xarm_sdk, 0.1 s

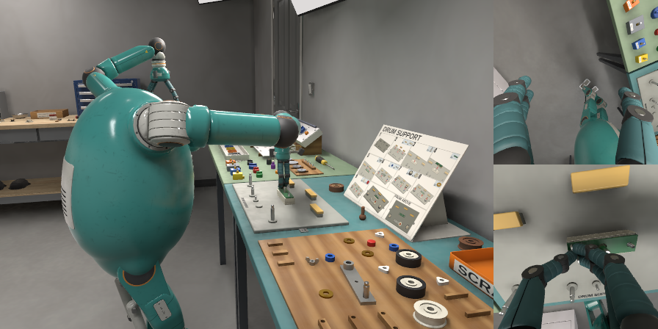R 507 -29 53, -1 -5 -100, -41 -91 5, 0, tips 0 -6 143, 12 3 145, -12 11 147. L 254 542 339, 3 2 -100, 65 -76 0, 126, tips 0 75 145, 12 -74 147, -12 -74 147. Base. Camera -294 -1164 469, 48 84 -24, 86 -50 -2
right.set_servo_cartesian([506.9, -28.7, 52.6, 177.2, -0.5, -24.3])
right.set_gripper_position(0)
right.move_thumb(0.0, -6.5, 142.8)
right.move_index(11.5, 2.8, 144.6)
right.move_middle(-11.5, 10.6, 147.1)
left.set_servo_cartesian([253.8, 541.7, 339.4, 179.9, -2.0, 40.3])
left.set_gripper_position(850)
left.move_thumb(0.0, 75.1, 145.4)
left.move_index(11.5, -74.0, 146.6)
left.move_middle(-11.5, -74.0, 146.6)
base.move(0.0, 0.0, 0.0)

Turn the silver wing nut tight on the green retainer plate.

right.set_servo_cartesian([506.7, -27.4, 51.6, 177.1, -1.5, -34.3])
right.move_thumb(0.0, 28.4, 116.0)
right.move_index(11.5, -20.2, 129.6)
right.move_middle(-11.5, -28.4, 122.1)
left.set_servo_cartesian([254.0, 541.8, 339.4, 179.9, -2.0, 40.3])
